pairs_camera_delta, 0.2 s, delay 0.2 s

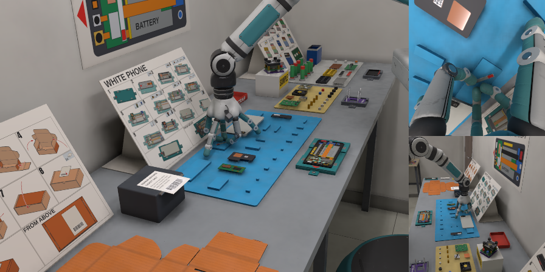R 65 19 1380, 5 92 39, -66 -26 70, 12, tips 0 -14 132, 110 -35 132, 8 11 132, -8 11 132, -109 -35 132. Base. Camera 576, -6 -92 -39

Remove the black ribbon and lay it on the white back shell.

position x=-1 y=-6 z=-2 grip=+4 thumb thumb_x=+0 thumb_y=-2 thumb_z=+0 index index_x=+3 index_y=-1 index_z=-3 middle middle_x=+0 middle_y=+1 middle_z=+0 ring ring_x=+0 ring_y=+1 ring_z=+0 little little_x=-3 little_y=-1 little_z=-3 | base forward=+0 left=+0 turn_left=+0.0
